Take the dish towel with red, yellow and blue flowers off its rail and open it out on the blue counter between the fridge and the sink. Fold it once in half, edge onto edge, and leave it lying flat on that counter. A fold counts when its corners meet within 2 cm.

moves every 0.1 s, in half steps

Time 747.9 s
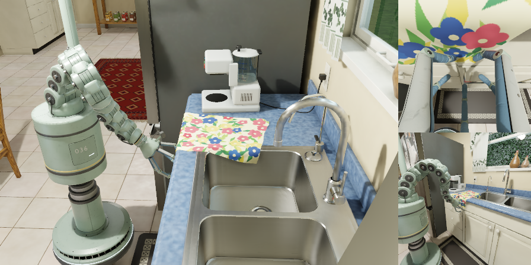C530 R471732574573568496442559445076t500457691i541487691m526536691r474536692l457486691e400631558

Rt500497500i503499500
Ri504499501
Rt500497501
Rt500496501
Ri505499501
hold
Rt500495501i505498501
Ri506498501
hold
Rt500495501
Ri506498501
Ri507498501
Rt500495501
Rt500502500i499500501m498497500r502497500l504501500
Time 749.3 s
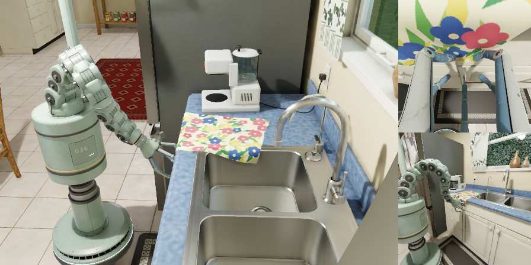C530 R470732574573568496442559445077t500456691i542486691m526536691r474536692l457486691e401631558

R506498498t500504500i496501500m497496500r503496500l505502500
R508496498t500505500i496501500m497496500r503496500
R508496500t500499500i495501500m497496500r503496500l505502500
R506496498t500498500i496501500m497496500r503496500l505502500
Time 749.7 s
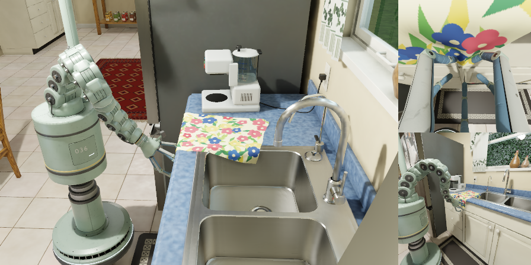C530 R471732574573568496442559445065t500460691i535489691m523531691r478531692l463488692e401631559

R506496496i496501500m497496500r503496500l505502500
R506494496i496501500m497496500r503496500l505502500
R508494496i496501500m497496500r503496500l505502500
R508494494i496501500m497496500r503496500l505502500
